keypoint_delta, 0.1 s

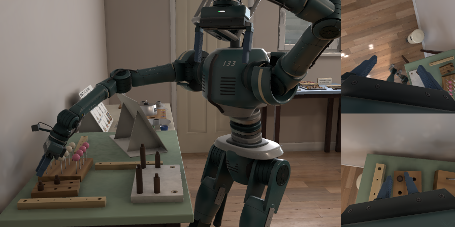R -473 472 1267, -49 85 -19, -37 0 93, 33. L 121 59 918, -11 98 -18, -88 -1 47, 110. Base. Camera 567, 0 21 98, 100 2 0

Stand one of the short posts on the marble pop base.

R498508500500500499500500499 L500500500 B500500500
